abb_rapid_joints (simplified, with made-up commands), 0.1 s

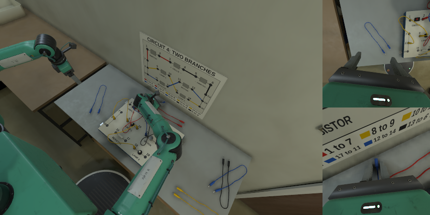R joints 79 -3 -109 61 36 -72 -77, 769 44 16, 71 -24 -66, -31 -95 1, 22. L joints 76 83 -60 122 -88 95 -156, 466 424 256, 17 -5 -98, -25 -97 0, 90. Torso joints 598. Base. Camera 262 -276 898, 45 28 -84, 61 -79 6
T_ROB_R: MoveAbsJ [78.6,-2.7,-109.4,61.1,36.4,-72.0,-76.8], v10, fine, tool0;
T_ROB_R: g_MoveTo 22.3;
T_ROB_L: MoveAbsJ [75.8,82.7,-60.5,122.0,-87.7,94.6,-155.8], v10, fine, tool0;
T_ROB_L: g_MoveTo 90.4;
Set_torso [598.0];
Set_base [0.0,0.0,0.0];

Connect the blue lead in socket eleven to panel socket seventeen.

T_ROB_R: MoveAbsJ [78.5,-2.7,-109.4,60.9,36.6,-72.0,-77.0], v30, fine, tool0;
T_ROB_R: g_MoveTo 0.0;
T_ROB_L: MoveAbsJ [75.8,82.6,-60.5,122.0,-87.7,94.7,-155.7], v10, fine, tool0;
Set_base [0.1,0.0,0.0];
